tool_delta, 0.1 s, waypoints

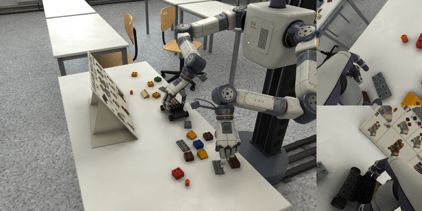R 63 646 1020, -1 100 0, -92 -1 -39, 57, tips 15 8 124, 24 80 125, 6 80 124, -10 42 56, -22 42 51. L 203 645 675, 0 100 1, -2 -1 100, 44, tips 15 -6 120, 15 -87 121, 6 -44 74, -10 -40 66, -22 -39 60. Base. Camera 1455, -1 53 85, 100 2 0

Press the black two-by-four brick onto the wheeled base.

R499500509502499500486t503538493i499483498m499483496r500500500l501498501 L502499502500500500499t500500500i500500500m500500500r500500500l500500500 B499500500
